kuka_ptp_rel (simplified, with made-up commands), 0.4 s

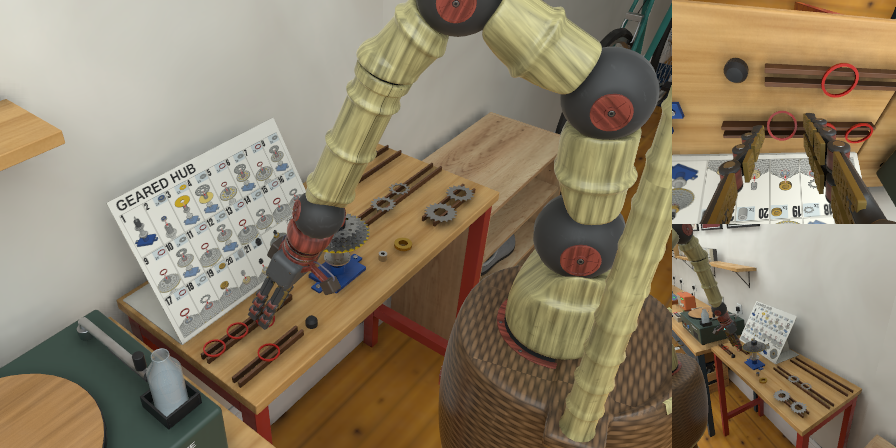R joints -9 3 46 110 64 -4 -46, 535 62 52, 40 -1 -92, 16 98 6, 48. Torso joints 209. Base. Camera 55 821 919, 33 -73 -60, -91 -41 -1

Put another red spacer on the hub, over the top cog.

PTP_REL {A1 -2.07, A2 -4.41, A3 7.07, A4 -3.27, A5 5.33, A6 -3.45, A7 10.90}
